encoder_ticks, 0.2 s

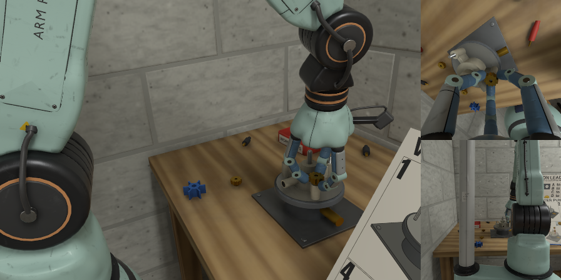R joints -4 6 122 15 40 132, 378 70 107, 5 18 -98, -76 -63 -16, 22, tips 0 -19 147, 17 11 147, -16 9 147. Torso joints 264. Base. Camera 119 -375 421, 16 89 -42, 97 -21 -9
2006,2118,3441,2222,2508,3548,22,0,-19,147,17,11,147,-16,9,147,264,0,0,2048

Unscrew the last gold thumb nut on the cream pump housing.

2005,2118,3440,2217,2508,3252,5,0,-4,139,-3,-2,134,4,-2,134,264,0,0,2048
